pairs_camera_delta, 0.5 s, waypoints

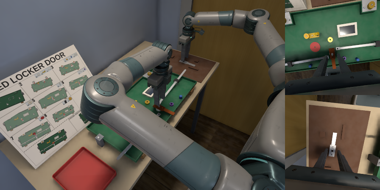R 287 -255 1235, 5 73 69, -63 56 -55, 40. L 82 22 869, 5 72 69, 58 -58 57, 40. Camera 686, -5 -73 -69

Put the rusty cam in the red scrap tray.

R: position x=-2 y=+1 z=-2 rotation rx=-0.1 ry=+0.0 rz=+0.0 | L: position x=+0 y=+30 z=+28
